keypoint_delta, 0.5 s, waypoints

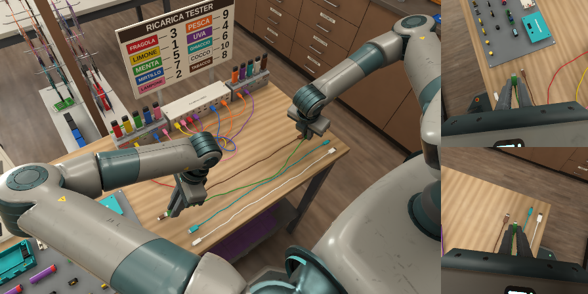R 321 802 658, 27 92 28, 73 0 -69, 11. L -125 781 357, -36 92 -15, -39 0 92, 15. Base. Camera 876, 1 80 60, 100 -1 0

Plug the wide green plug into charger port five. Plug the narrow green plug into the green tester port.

R476444532468500506461500536 L538465610507500533476500557 B500500500
